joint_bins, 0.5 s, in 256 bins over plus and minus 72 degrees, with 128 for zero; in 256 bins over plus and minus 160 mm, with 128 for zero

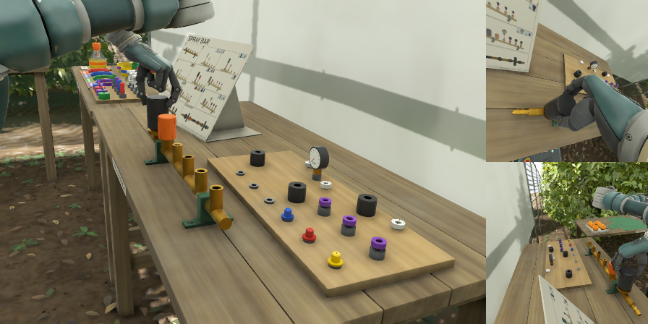R joints 102 -9 -95 95 -105 109 -47, 432 179 144, 0 0 -100, 84 -54 0, 44, tips 15 16 125, 24 75 125, 6 76 126, -10 41 58, -21 40 53. Torso joints 661. Base. Camera 95 -815 369, 48 81 -34, 87 -49 4

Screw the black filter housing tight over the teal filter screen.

138 108 108 76 193 136 201 79 129 128 127 128 128 128 128 128 128 127 129 127 128 129 127 127 128 128 128
